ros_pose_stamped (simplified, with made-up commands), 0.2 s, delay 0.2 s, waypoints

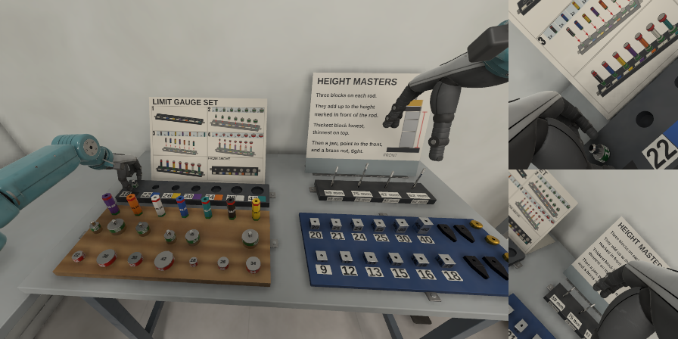R 480 -291 303, 0 0 -100, 100 0 0, 96, tips 15 -12 123, 21 106 124, 4 106 125. L 720 378 23, 0 0 -100, -100 10 0, 25, tips 15 -19 124, 15 -75 125, 6 -44 74. Base. Camera 174 -4 463, 81 -4 -59, -5 -100 0
right_pose: {position: {x: 0.4804, y: -0.2913, z: 0.3030}, orientation: {x: 0.707, y: 0.707, z: 0.001, w: 0.000}}
right_gripper: {position: 0.0960}
right_thumb: {thumb_x: 0.0150, thumb_y: -0.0120, thumb_z: 0.1231}
right_index: {index_x: 0.0212, index_y: 0.1056, index_z: 0.1243}
right_middle: {middle_x: 0.0040, middle_y: 0.1063, middle_z: 0.1253}
left_pose: {position: {x: 0.7197, y: 0.3778, z: 0.0226}, orientation: {x: -0.671, y: 0.741, z: 0.000, w: 0.001}}
left_gripper: {position: 0.0252}
left_thumb: {thumb_x: 0.0149, thumb_y: -0.0191, thumb_z: 0.1245}
left_index: {index_x: 0.0153, index_y: -0.0749, index_z: 0.1254}
left_middle: {middle_x: 0.0059, middle_y: -0.0436, middle_z: 0.0738}
base: {forward: 0.0000, left: 0.0000, turn_left: 0.000}

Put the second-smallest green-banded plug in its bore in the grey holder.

right_pose: {position: {x: 0.4799, y: -0.2911, z: 0.3039}, orientation: {x: 0.707, y: 0.707, z: 0.000, w: 0.000}}
left_pose: {position: {x: 0.6952, y: 0.3816, z: 0.0691}, orientation: {x: -0.677, y: 0.736, z: -0.002, w: 0.001}}
left_gripper: {position: 0.0249}
left_thumb: {thumb_x: 0.0150, thumb_y: -0.0192, thumb_z: 0.1245}
left_index: {index_x: 0.0153, index_y: -0.0750, index_z: 0.1253}
left_middle: {middle_x: 0.0058, middle_y: -0.0437, middle_z: 0.0733}
base: {forward: -0.0005, left: 0.0001, turn_left: 0.000}
